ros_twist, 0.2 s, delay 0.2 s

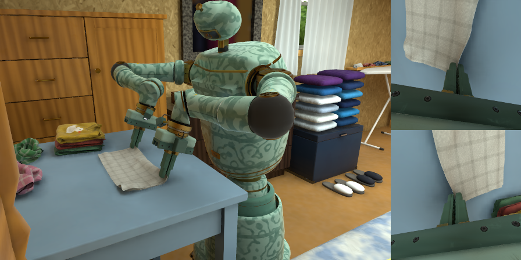R 455 -93 842, 38 1 -93, 93 1 38, 2. L 455 177 841, 37 1 -93, -93 0 -37, 2. Base. Camera 748 876 1204, -47 -83 -30, -87 50 -1

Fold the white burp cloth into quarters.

right_twist: {linear: {x: -0.016, y: 0.006, z: 0.118}, angular: {x: 0.05, y: 0.24, z: -0.16}}
right_gripper: {position: 0.034}
left_twist: {linear: {x: 0.003, y: -0.011, z: 0.118}, angular: {x: 0.02, y: 0.26, z: -0.16}}
left_gripper: {position: 0.033}
cmd_vel: {linear: {x: 0.000, y: 0.000}, angular: {z: 0.00}}
